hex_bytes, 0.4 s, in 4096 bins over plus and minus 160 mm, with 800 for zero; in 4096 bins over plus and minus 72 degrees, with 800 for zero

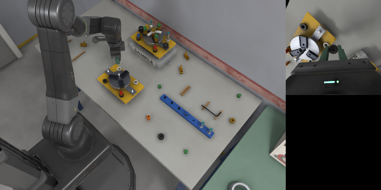R -144 967 761, 0 100 0, -9 0 100, 29. Base. Camera 1068, -1 87 49, 100 1 0

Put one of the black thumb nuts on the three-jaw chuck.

A536687D67FA7F7458FFF800800800
